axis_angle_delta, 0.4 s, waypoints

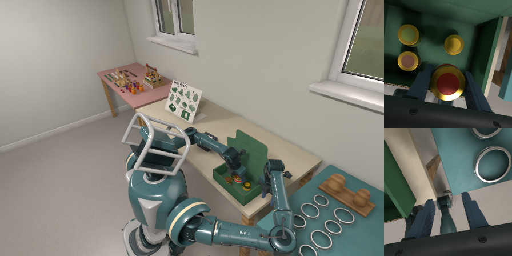R 458 -262 938, -4 0 -100, -8 -100 0, 44. L 463 -67 924, 31 0 -95, -1 -100 0, 47. Base. Camera -177 -657 1829, 44 71 -55, 82 -57 -8

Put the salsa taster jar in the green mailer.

right position: 0.0 0.1 0.0
left position: 0.1 0.1 -4.2; rotation: -0.94 0.32 0.08 0.3; gripper: 3.8
base: 0.0 0.0 0.0
